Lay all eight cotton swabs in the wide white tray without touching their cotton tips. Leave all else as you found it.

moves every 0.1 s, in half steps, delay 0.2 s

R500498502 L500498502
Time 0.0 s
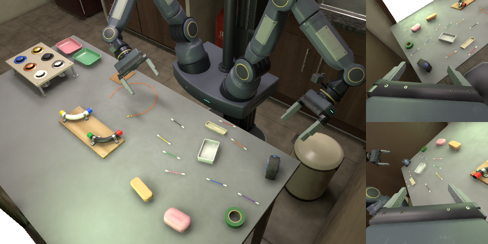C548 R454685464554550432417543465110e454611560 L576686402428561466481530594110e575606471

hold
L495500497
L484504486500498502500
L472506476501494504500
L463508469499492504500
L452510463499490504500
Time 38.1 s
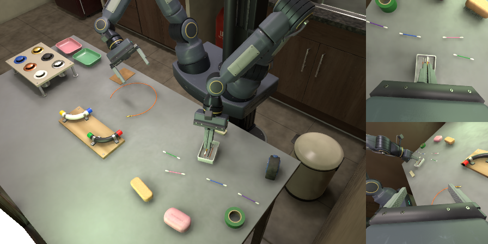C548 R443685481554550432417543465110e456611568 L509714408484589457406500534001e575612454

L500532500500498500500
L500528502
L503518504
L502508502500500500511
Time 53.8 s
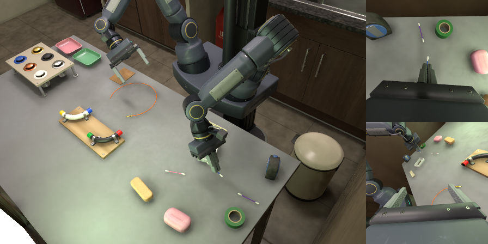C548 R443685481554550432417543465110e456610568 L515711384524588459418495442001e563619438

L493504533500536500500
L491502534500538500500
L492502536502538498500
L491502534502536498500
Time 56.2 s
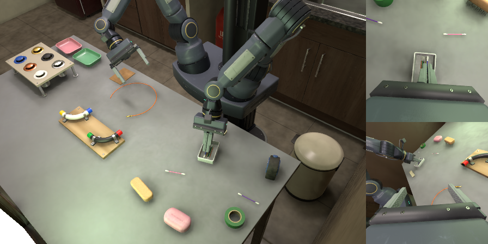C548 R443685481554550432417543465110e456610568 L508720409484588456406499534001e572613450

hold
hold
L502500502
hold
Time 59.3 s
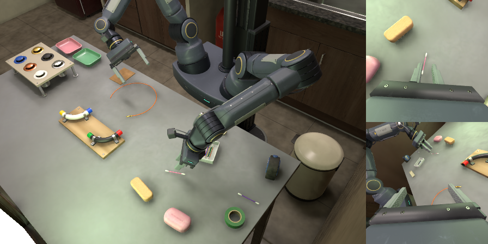C548 R443685481554550432417542465110e456611568 L482714391453588508515500599024e578641420

L498498500498504502500
hold
L502498502500500500500
L500498502
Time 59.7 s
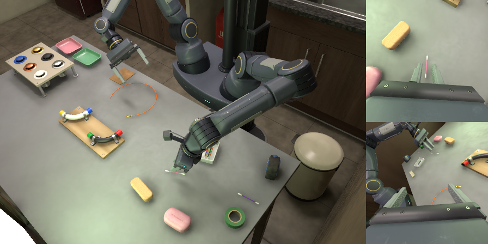C548 R443685481554550432417543465110e456610568 L480714390454588512526500597024e576645417

hold
L500502502
L492516503
L486532504
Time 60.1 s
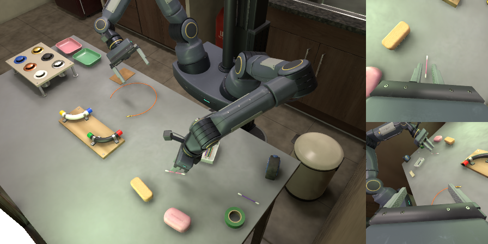C548 R443685481554550432417543465110e456611568 L480714390454588512526500597024e576645417

L488540504
L493536505
L499522504
L500510502
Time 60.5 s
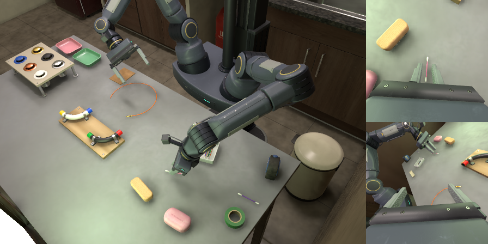C548 R443685481554550432417543465110e456611568 L478721390454588513526500597024e574649414

hold
L500500502
L500500502500500500476
hold
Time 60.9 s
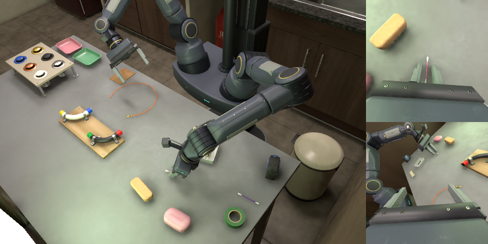C548 R443685481554550432417543465110e456610568 L478723390454588512526500597024e574650414

hold
hold
hold
hold
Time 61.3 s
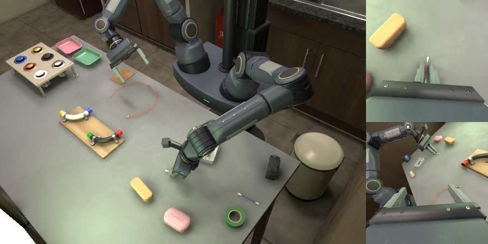C548 R443685481554550432417543465110e456611568 L478724390454588513526500597002e574650414

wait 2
L500480502500494500500
L500464502500488500500
L500458502498478500500
L504462499498470500500
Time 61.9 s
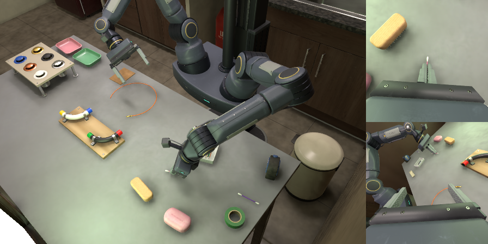C548 R443685481554550432417543465110e456611568 L478722390454588512524499597001e574649414

L511464504500464500500
L518470509500464500500
L525478514500464500500
L529484516500462500500
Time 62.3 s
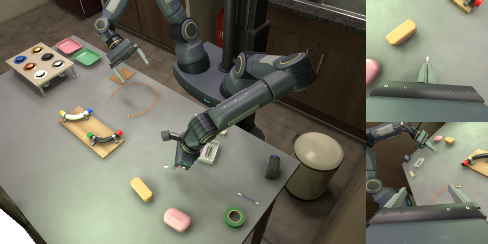C548 R443685481554550432417543465110e456611568 L479714391452588500501500600001e576637422

L533492519500462500500
L533496519500464500500
L533500519500464500500
L533502519500462500500
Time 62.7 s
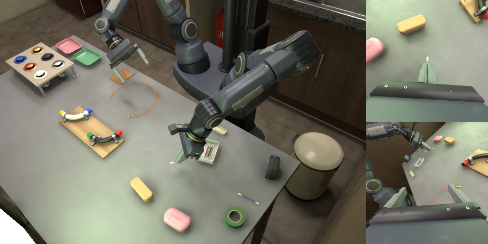C548 R443685481554550432417543465110e456611568 L485711394454588487474500596001e577626433

L534502521500462500500
L534502521500464500500
L533502519500464500500
L535502519500462500500
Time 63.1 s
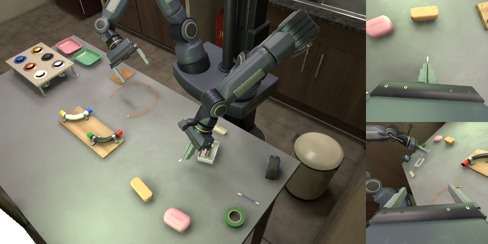C548 R443685481554550432417543465110e456611568 L492712398459588475448500586001e575618443

L535502519500462500500
L535502519500462500500
L534504521500462500500
L534504521500464500500
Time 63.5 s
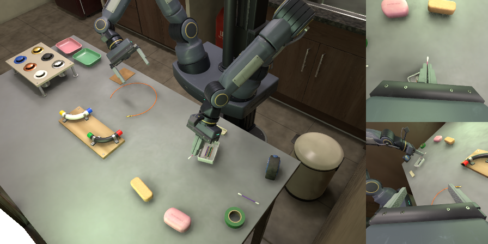C548 R443685481554550432417543465110e456611568 L498712401466588466429500571001e574614450

L535502519500464500500
L533502519500464500500
L527502516500470498500
L520502513500478498500
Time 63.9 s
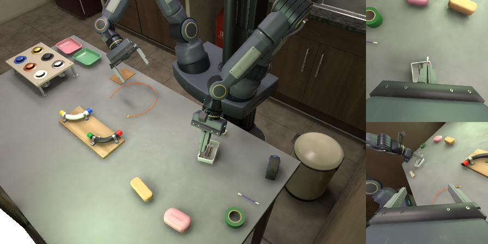C548 R443685481554550432417543465110e456611568 L506713406477588457412500547001e574611456

L513502508500488500500
hold
hold
hold
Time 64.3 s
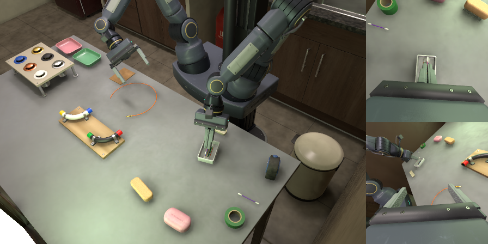C548 R443685481554550432417543465110e456611568 L510714408484588455406500534001e574611456

L500510500
L500522500
L500526500
L500522502
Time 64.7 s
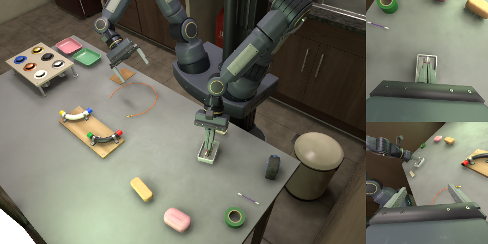C548 R443685481554550432417543465110e456611568 L510716408484588455406500534001e574611455

L502516502
L502508502500500500511
hold
hold
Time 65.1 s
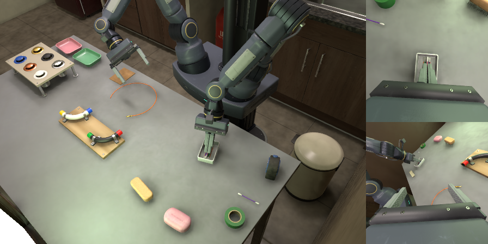C548 R443685481554550432417543465110e456611568 L510720408484588455406500535001e572612451

hold
hold
hold
L502480500500494500500
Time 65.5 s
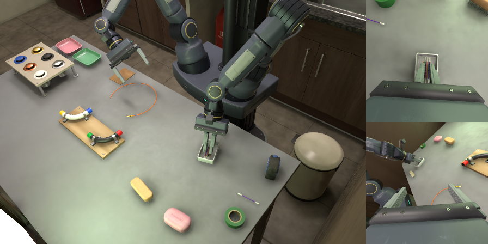C548 R443685481554550432417543465110e456611568 L510720408484588455406500535012e571613451

L504462497500488500512
L510456488500478500500
L518462475500470500500
L525474464500464500500
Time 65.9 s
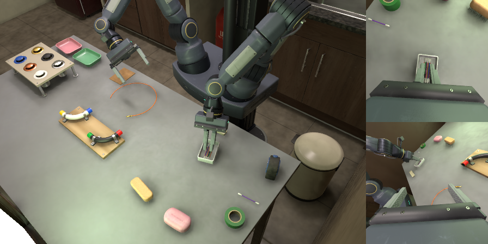C548 R443685481554550432417543465110e456611568 L510715407486588454404500529012e573612454

L530486457500462500500
L531498455500462500500
L533502454500462500500
L533502454500462500500
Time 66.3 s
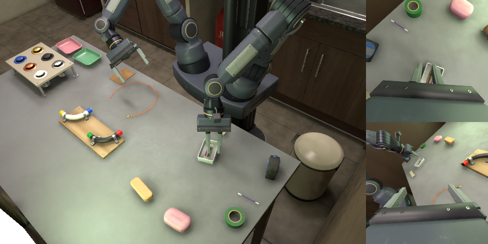C548 R443685481554550432417543465110e456611568 L515711399499588452400500503024e573611454

L533502454498462500500
L531502455498462500500
L531502455500464500500
L531502455500464500500
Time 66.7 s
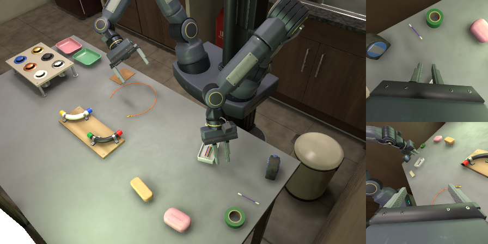C548 R443685481554550432417543465110e456611568 L523712388513588454404500472024e570614448

L533504454500462500500
L532502456498462500500
L532502456498464498500
L530502457500464498500
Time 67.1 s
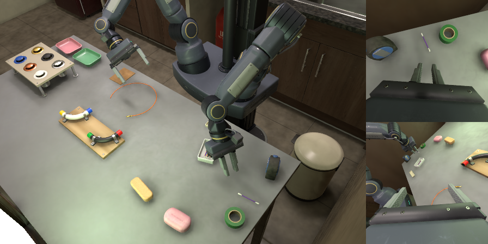C548 R443685481554550432417543465110e456611568 L529713379524588459414500450024e567617443

L530502457500464500500
L530502457500464500500
L528502461498466500500
L523502468498472500500
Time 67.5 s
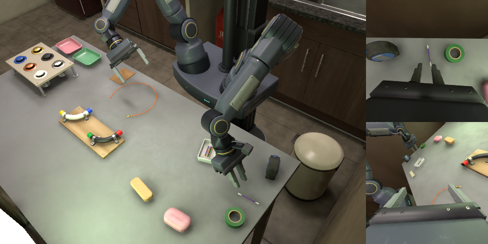C548 R443685481554550432417543465110e456611568 L535713370534588467430500428024e564621436

L518500475500478500500
L510500486500488500500
hold
L502498502
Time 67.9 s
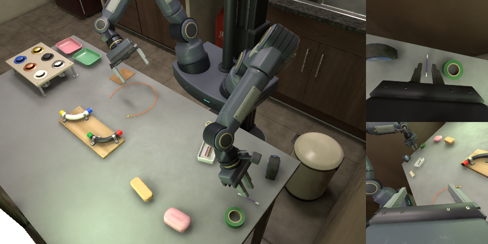C548 R443685481554550432417543465110e456611568 L539714363540588474446500416024e561626430

hold
L502502502
L506516499
L511532494
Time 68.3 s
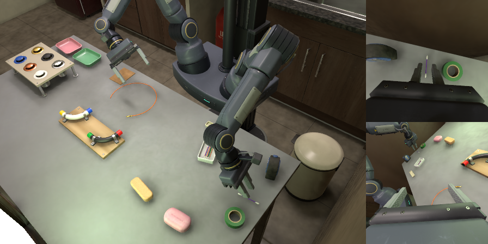C548 R443685481554550432417543465110e456611568 L540714363540588474446500416024e561626430

L511540494
L508536497
L504524499
L502510502
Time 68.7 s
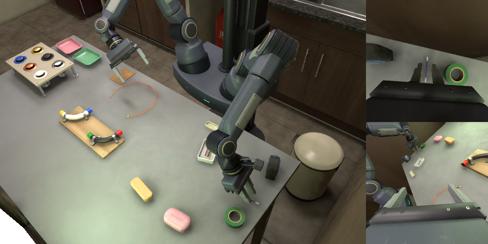C548 R443685481554550432417543465110e456611568 L542722362540588474446500416024e561628427

hold
hold
L500498502500500500476
hold
hold
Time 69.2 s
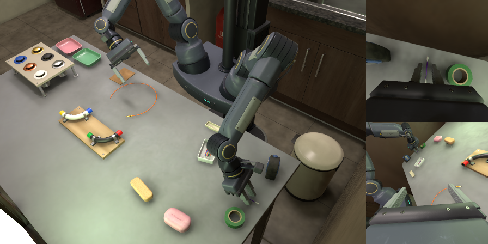C548 R443685481554550432417543465110e456611568 L542724362540588474446500416024e561629427

hold
hold
hold
hold
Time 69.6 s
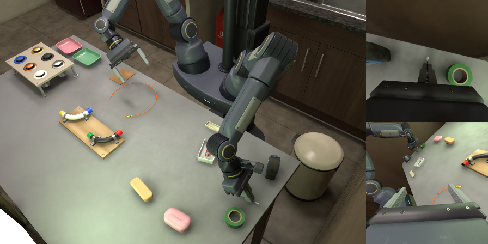C548 R443685481554550432417543465110e456611568 L542723362540588474446500416001e561629427

hold
L500478502500506500500
L500458502500512500500
L497448507500522500500
L492450513500530500500
L482460527500534500500
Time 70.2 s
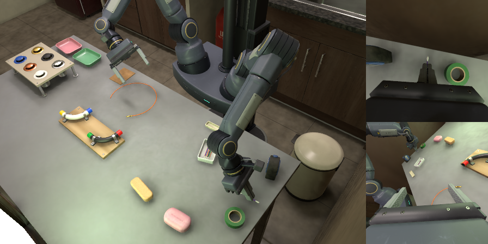C548 R443685481554550432417543465110e456611568 L542718362539588472441500420001e563625431

L474472541500536500500
L469488547500538500500
L467496550500538500500
L467502550500536500500
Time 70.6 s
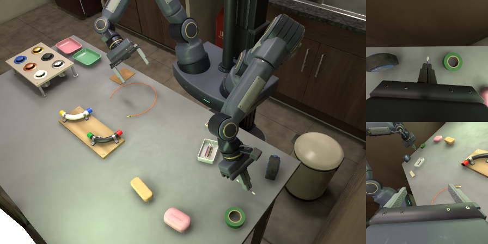C548 R443685481554550432417543465110e456611568 L537711368530588463422500437001e567619439

L465502550500536500500
L466504552500538500500
L468504552500538502500
L468502552500536502500
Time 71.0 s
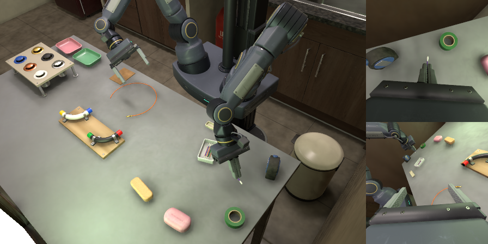C548 R443685481554550432417543465110e456611568 L531711377521588456409500458001e569616444

L468502552500536500500
L468504552500538500500
L468504552500538500500
L468502552500536500500
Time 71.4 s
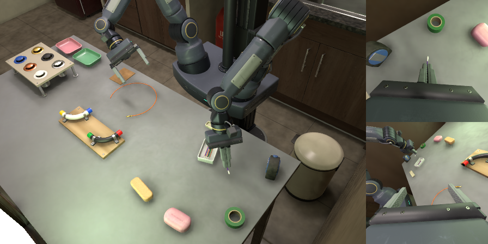C548 R443685481554550432417543465110e456611568 L523712389506588452401500487001e572613451

L468502552502536500500
L468504552502536502500
L469504549500534502500
L476502540500530500500
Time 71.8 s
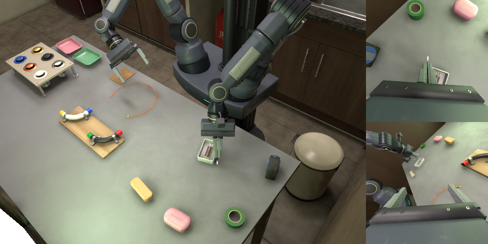C548 R443685481554550432417543465110e456611568 L516713400493588453401501515001e573611455

L481502531500522500500
L489500518500512500500
hold
hold
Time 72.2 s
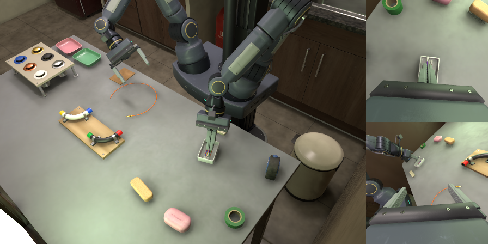C548 R443685481554550432417543465110e456611568 L510714408484588455406500534001e574610457

hold
L502512502
L502522502
L500526502
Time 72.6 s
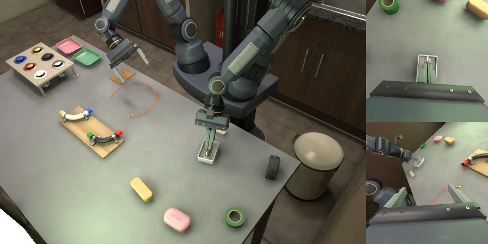C548 R443685481554550432417543465110e456611568 L510715408484588455406500534001e573611456

L500522502
L502514502500502500500
L502508502500502500511
hold
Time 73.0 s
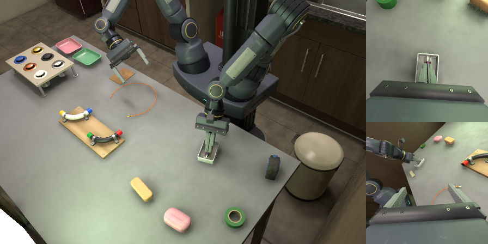C548 R443685481554550432417543465110e456611568 L510719408484588455406500534001e572612453

hold
hold
hold
hold
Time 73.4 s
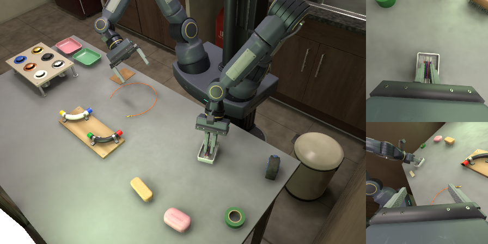C548 R443685481554550432417543465110e456611568 L510720408484588455406500535012e571612452

hold
L500474502
L502446502500502500540
L506422501498506500540
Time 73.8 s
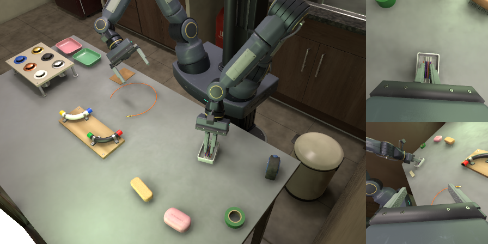C548 R443685481554550432417543465110e456611568 L510720408484588455406500535012e571612452

L511412502498508502540
L521410503498510502540
L531418505498510500540
L537436504498510500540
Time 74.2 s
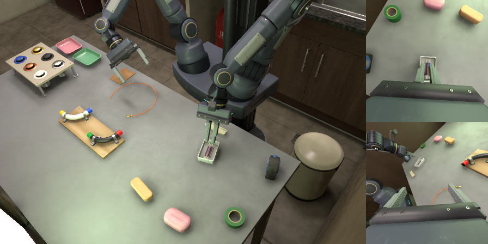C548 R443685481554550432417543465110e456611568 L512701408480587455408500540012e580608470

L535456505500508500540e518498562
L523478502500504500540
L509492503500502500540
L502500502500500500540
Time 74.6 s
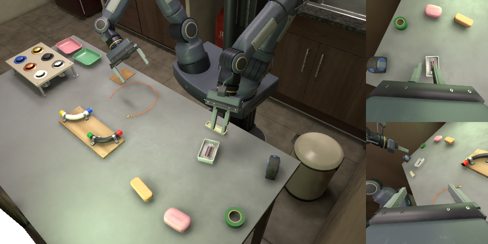C548 R443685481554550432417543465110e456611568 L519691409478587455410500544034e584607482

L502500500500500500540
L500500502500500500540
L500498502500500500534
hold
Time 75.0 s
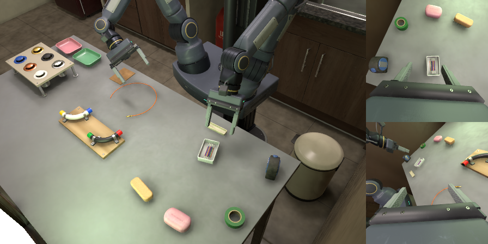C548 R443685481554550432417543465110e456611568 L519691409477587456411500545090e584607484

hold
hold
hold
hold
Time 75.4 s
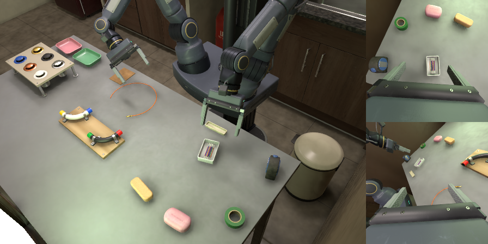C548 R443685481554550432417543465110e456611568 L519691409478587456411500545110e584607484

hold
hold
hold
hold
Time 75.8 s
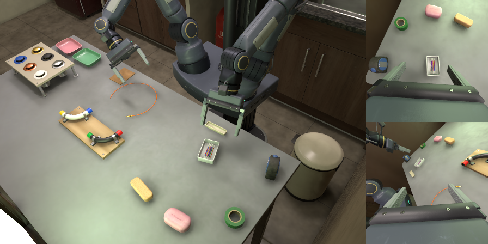C548 R443685481554550432417543465110e456611568 L519691409478587456411500545110e584607484

hold
hold
hold
hold
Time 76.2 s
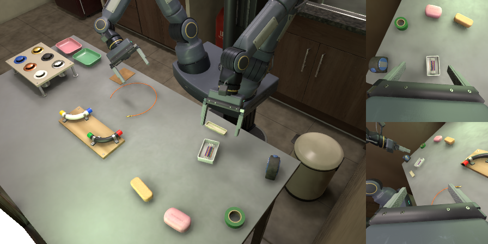C548 R443685481554550432417543465110e456611568 L519691409478587456411500545110e584607484

done
